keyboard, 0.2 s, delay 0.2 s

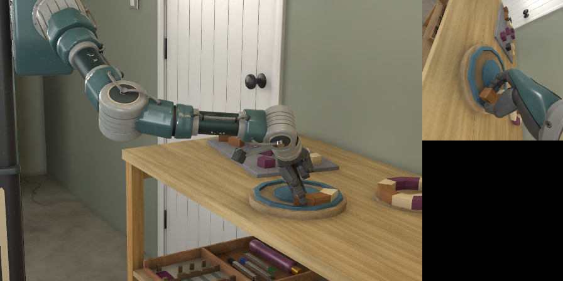R 213 521 1509, 43 90 1, -3 1 100, 34, tips 15 21 124, 23 69 125, 7 71 125, -10 42 56, -22 41 51. Base. Camera 565, 0 25 97, 100 -2 0

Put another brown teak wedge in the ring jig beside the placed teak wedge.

> z9 index 1 3 1 ring 0 0 -1 little 0 -1 1
